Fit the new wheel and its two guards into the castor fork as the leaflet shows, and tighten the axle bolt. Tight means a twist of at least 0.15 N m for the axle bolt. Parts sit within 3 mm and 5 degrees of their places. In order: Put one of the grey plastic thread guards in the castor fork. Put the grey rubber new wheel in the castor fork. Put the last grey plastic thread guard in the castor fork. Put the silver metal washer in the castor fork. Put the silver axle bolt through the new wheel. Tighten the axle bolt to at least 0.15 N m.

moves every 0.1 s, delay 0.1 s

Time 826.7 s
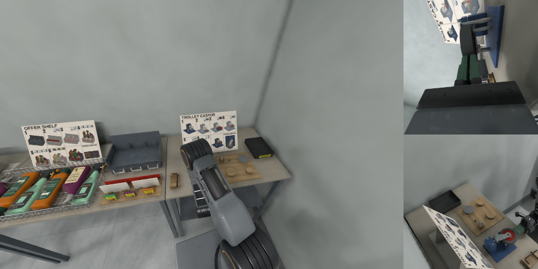C539 R495674371486500599500600500002e495591336

hold
hold
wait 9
R501500501
hold
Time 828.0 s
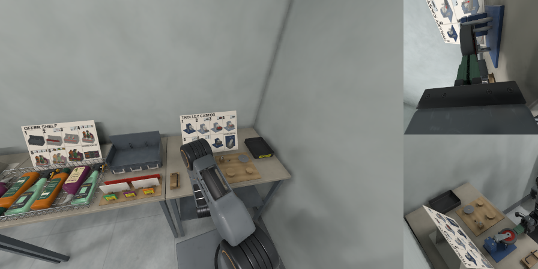C539 R495674371486500599500600500002e494591335

hold
R501500500
hold
R501500501
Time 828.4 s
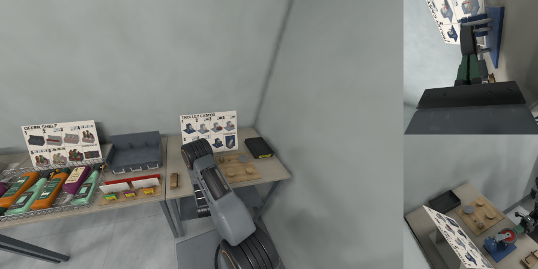C539 R496674371486500599500600500002e495591336

R501500501
hold
hold
hold
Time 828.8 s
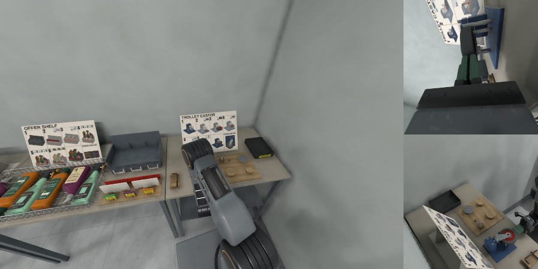C539 R496674372486500599500600500002e495591336

hold
hold
hold
hold
hold
R500500501
hold
R500500501
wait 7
R501500498498497498500
R502500495496494496500
R502500493495492494500
